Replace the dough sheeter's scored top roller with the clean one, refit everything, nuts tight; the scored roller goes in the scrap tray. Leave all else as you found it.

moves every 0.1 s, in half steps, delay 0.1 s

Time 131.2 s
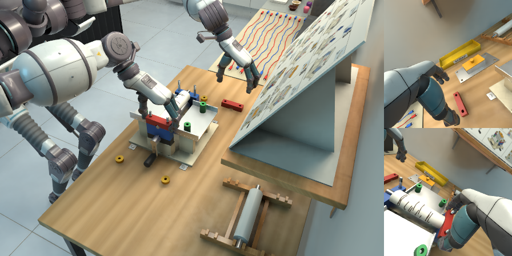C543 R478666433500600500589500454083t521506653i534609655m509609655e370605364 L544670493499600500411500546100t521502653i534382654m509382654e489621616

Rt502535497i499483500m500484498 L502498499
Rm500483498
Rt502534496i499481499m499481498
hold
hold
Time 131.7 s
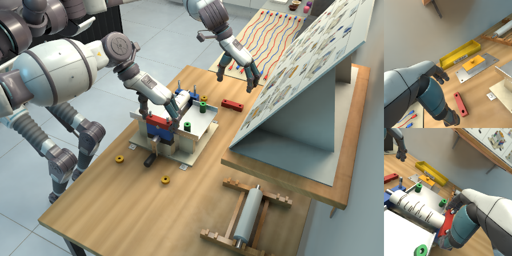C543 R478666433500600500589500454080t521509653i534608655m509609654e370605364 L545670493499600500411499546100t521502653i534382654m509382654e489621616

R500486500500498500500e497488502
R500470500e495480503 Le500496500
R500450500e493474504
R498442501e497474506
R498452501e496478505
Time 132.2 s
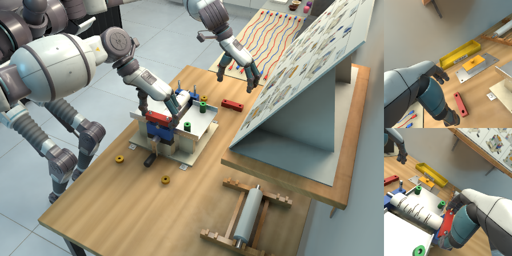C543 R478661433500600500589500455080t521508653i534608655m509608654e369602365 L545670493499600500411499546100t521502653i534382654m509382654e489620616

R501466502
R500484500
R502488499
hold
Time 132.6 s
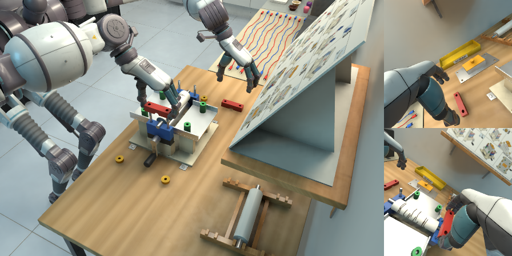C543 R478654433500600500589500455080t521508653i534608655m509608654e368598365 L545670493499600500411499546100t521502653i534382654m509382654e489620616

hold
hold
R490500487 L488492491t500498500i500502500m500502500
R478502474 L473482481t500495500i500506500m500506500
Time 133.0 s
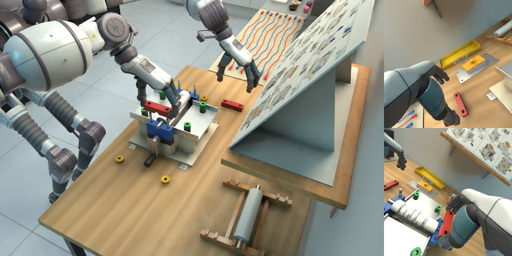C543 R478653433500600500589500455080t521508653i534608655m509608654e368598365 L545670493499600500411499546100t521502653i534382654m509382654e489620616

R467510459 L449466465t500492500i500509500m500509500
R460522451e444520479 L431456452t500490500i500510500m500510500e512472470
R454540441e428528475 L421450444t500490500i500510500m500511500e515464461
R448554431500502500500e415542473 L419448441t500489500i500511500m500511500e511466455
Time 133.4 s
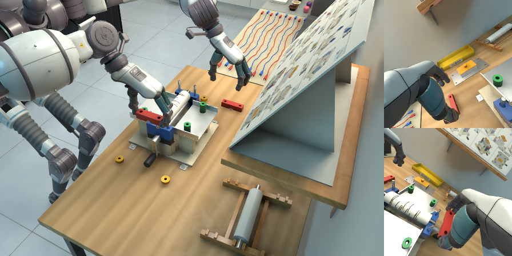C543 R471656425500600500589500455080t521508653i534608655m509608654e360602362 L533663485500600500411500546079t521492653i534393654m509393654e490618613

R444568428e411550475 L417452442t500490500i500505500m500505500e514468448
R446574432e413548481 L416454440t500497500i500505500m500504500e516466444
R452582438e422546485 L414468439t500498500m500503500e511470436
R457590446e433548488 L411484438i500502500m500501500e512478433
